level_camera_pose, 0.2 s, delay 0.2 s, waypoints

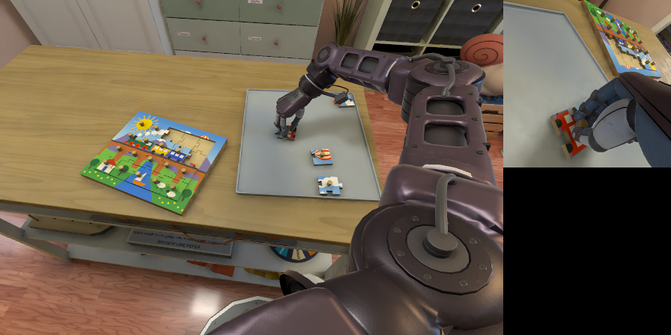R 100 503 485, 0 100 0, -94 0 -35, 5, tips 13 29 104, 20 47 106, 5 47 105, -8 34 54, -17 33 49. Base. Head -34 55. Camera 530, 0 82 57, 100 0 0
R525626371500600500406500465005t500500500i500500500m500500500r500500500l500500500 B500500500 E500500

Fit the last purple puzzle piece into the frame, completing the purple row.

R525622371500600500406500465000t501505498i500496499m500497499r500500499l500500499 E503499
